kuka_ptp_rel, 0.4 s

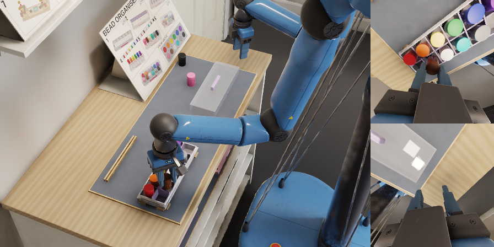R joints 0 -4 112 0 -108 -45, 404 -215 81, 0 0 -100, 70 -71 0, 46. L joints 34 6 100 0 -107 -79, 405 433 82, 0 0 -100, -71 -71 1, 29. Torso joints 763. Base. Camera -40 1305 1344, 28 -63 -72, -92 -40 -1

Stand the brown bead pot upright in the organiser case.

L: PTP_REL {A1 -0.02, A2 -0.43, A3 -3.66, A4 0.00, A5 4.09, A6 0.02}
L: GRIP(0.0)
